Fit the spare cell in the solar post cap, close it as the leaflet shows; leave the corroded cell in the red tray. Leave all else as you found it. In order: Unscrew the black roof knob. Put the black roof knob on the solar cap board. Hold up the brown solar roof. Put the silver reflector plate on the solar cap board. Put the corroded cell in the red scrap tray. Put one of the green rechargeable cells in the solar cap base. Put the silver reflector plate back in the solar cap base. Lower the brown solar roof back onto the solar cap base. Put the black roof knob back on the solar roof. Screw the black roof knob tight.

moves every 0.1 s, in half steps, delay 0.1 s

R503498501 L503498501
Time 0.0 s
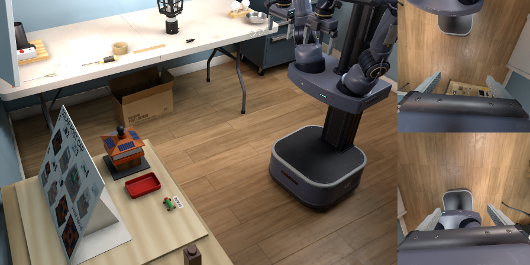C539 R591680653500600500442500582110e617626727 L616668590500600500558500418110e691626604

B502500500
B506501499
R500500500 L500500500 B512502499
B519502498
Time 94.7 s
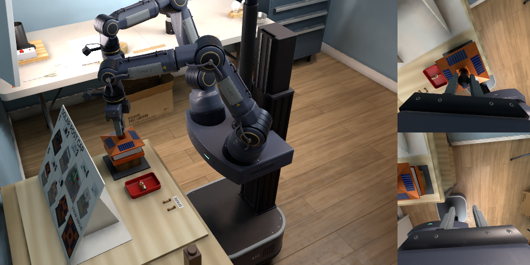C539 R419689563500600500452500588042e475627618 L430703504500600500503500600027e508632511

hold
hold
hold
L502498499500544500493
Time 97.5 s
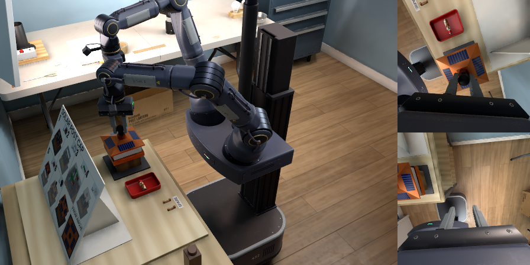C539 R419689563500600500452500588042e475627618 L431703504500600500400500507025e506640484

L503498501500606500500
L503498501500608500500e492520475
L502498499500610500500
L502498499500606500500
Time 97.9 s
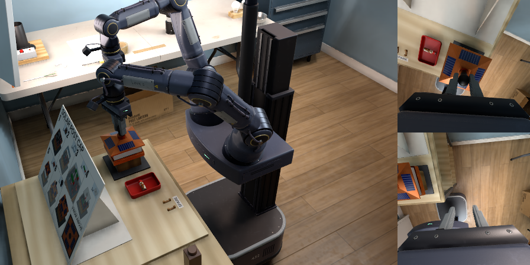C539 R419689563500600500452500588042e475627618 L430703504500600500437500578025e505643479

L502498499500602500500
L502498499500582500500
L502498499500558500500
L502498499500550500500
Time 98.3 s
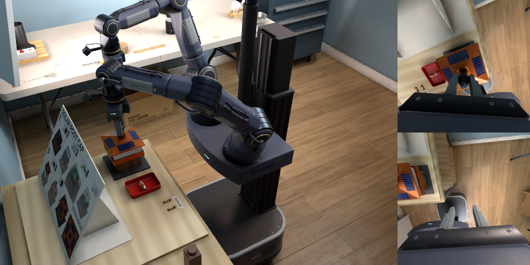C539 R419689563500600500452500588042e475627618 L430703504500600500500500600025e504646476

L503500501500548500500e490520484
L503498501500536500510e484534472
L502498499500518500509
hold
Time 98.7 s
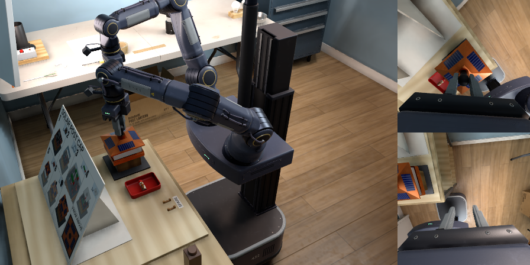C539 R419689563500600500452500588042e475627618 L430703504500600500531500595025e501651471

hold
hold
hold
L503500501500480500500
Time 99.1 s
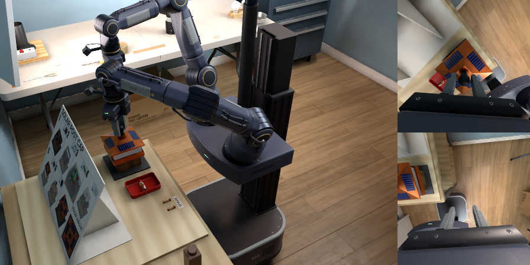C539 R419689563500600500452500588042e475627618 L430703504500600500531500595034e501651471

L503500501500436500500
L503498501500404500500
L503498501500396500500
L502498499500392500500e506486513
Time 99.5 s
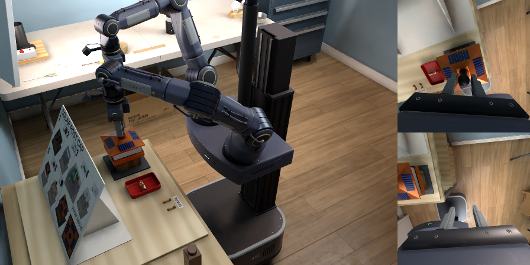C539 R419689563500600500452500588042e475627618 L430703504500600500480500598034e502649473

L503498501500390500500
L503498501500392500500
L503498501498394501500
L502498499498394501500
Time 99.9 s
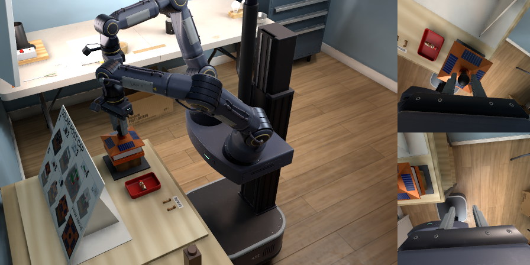C539 R419689563500600500452500588042e475627618 L431703505500600500414500552034e504645477

L502498499500392500500
L502498499501394502500
L502498499501392502500e504490513
L504498501500390500500
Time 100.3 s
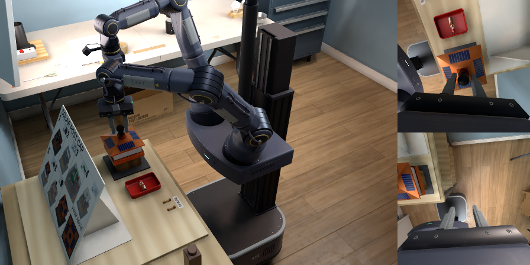C539 R419689563500600500452500588042e475627618 L430703504500600500404500473034e505642481

L502500499500392500500
L503498501500394500500
L503498501500392500500
L502498499500394500500
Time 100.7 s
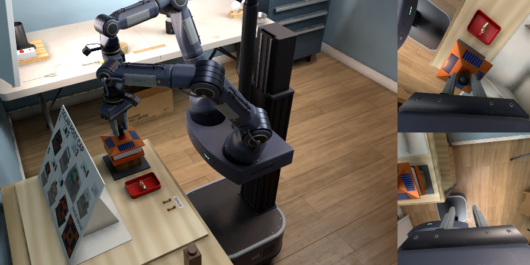C539 R419689563500600500452500588042e475627618 L431703505500600500464500407034e507638486

L502498499500394500500
L502498499500392500500
L503498501501392502500
L502500499501392502500
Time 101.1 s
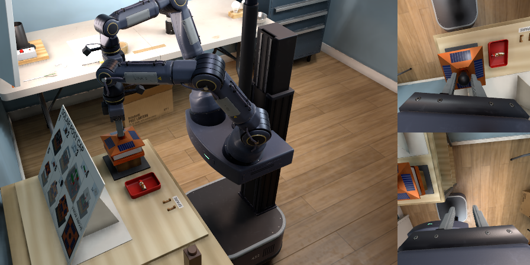C539 R419689563500600500452500588042e475627618 L430703504500600500542500409034e508636491

L502500499500392500500
L503498501500394500500e499496515
L503498501500392500500
L504500499500394500500
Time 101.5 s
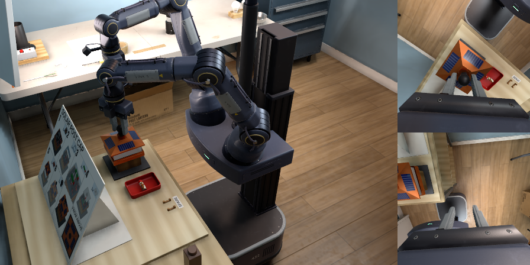C539 R419689563500600500452500588042e475627618 L431703505500600500591500460034e508635494

L502498499500392500500
L502498499500392500500
L503498501500392500500
L503500501501394502500
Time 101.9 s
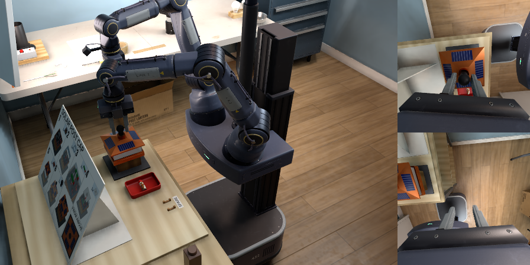C539 R419689563500600500452500588042e475627618 L430703504500600500592500539034e508634499

L503500501501392502500
L502498499500402500500
L502498499500422500500
L502498499500434500500
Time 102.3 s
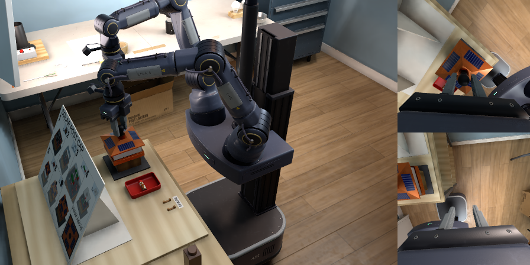C539 R419689563500600500452500588042e475627618 L430703504500600500539500592034e508633504

L504500499500440500493e497498535
L502498499500462500500e497500541
L503498501498484501500
hold
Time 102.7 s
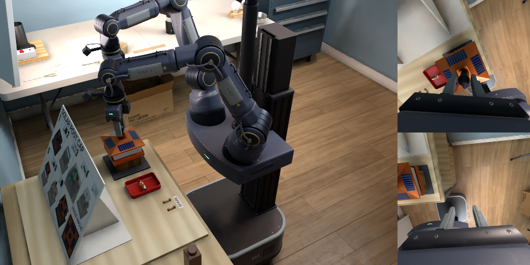C539 R419689563500600500452500588042e475627618 L430703504500600500504500600027e508632511

L502498499500500500493
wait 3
L502498499500500500493
L502498499500500500504
hold
hold
L502498499500546500500
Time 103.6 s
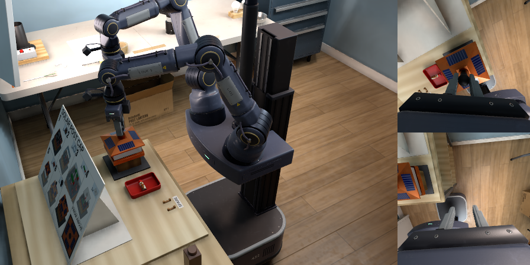C539 R419689563500600500452500588042e475627618 L431703504500600500503500600025e508632512

L502498499500592500500
L502498499500608500500
L502498499500606500500
L502498499500608500500
